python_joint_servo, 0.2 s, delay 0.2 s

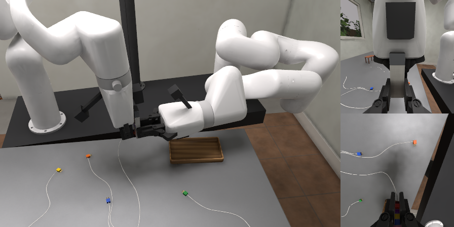R joints 87 -17 -46 138 -10 52 133, 359 -67 920, -2 7 -100, -100 -9 1, 8. L joints -65 102 82 159 34 -12 -136, 359 -17 918, 9 -100 -1, -100 -9 0, 24. Camera 931 -78 1420, -76 17 -62, 22 98 0
right.servo_j([1.524, -0.293, -0.802, 2.405, -0.181, 0.914, 2.325])
right.gripper.move(0.008)
left.servo_j([-1.143, 1.774, 1.436, 2.766, 0.588, -0.206, -2.367])
left.gripper.move(0.024)

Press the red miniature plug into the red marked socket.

right.servo_j([1.534, -0.259, -0.789, 2.374, -0.169, 0.936, 2.337])
right.gripper.move(0.000)
left.servo_j([-1.134, 1.791, 1.433, 2.764, 0.582, -0.211, -2.372])
left.gripper.move(0.000)
